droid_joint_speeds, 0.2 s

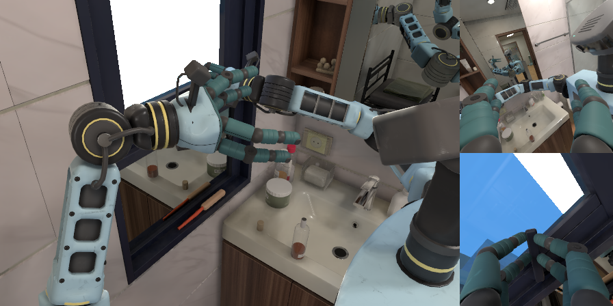R joints 85 50 -66 104 -153 60 14, 673 -209 569, 99 2 -16, -10 -72 -69, 8, tips 19 -21 130, 19 4 125, -19 8 127, -19 -15 130. L joints 73 28 -19 108 -45 74 -126, 301 36 709, -39 -92 -7, -87 39 -31, 112, tips 19 66 131, 19 -66 131, -19 -66 131, -19 66 131. Torso joints 856. Camera 21 418 956, 55 -62 -56, -73 -68 3

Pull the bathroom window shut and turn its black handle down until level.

[-0.27, 0.12, 0.20, 0.00, 0.11, -0.25, 0.50, 0.94, 0.001, -0.048, 0.020, 0.000, 0.058, 0.027, 0.000, 0.064, 0.026, 0.000, -0.066, 0.031, -0.01, 0.01, 0.01, -0.01, 0.01, 0.01, -0.01, 0.00, 0.000, 0.000, 0.000, 0.000, 0.000, 0.000, 0.000, 0.000, 0.000, 0.000, 0.000, 0.000, 0.000]
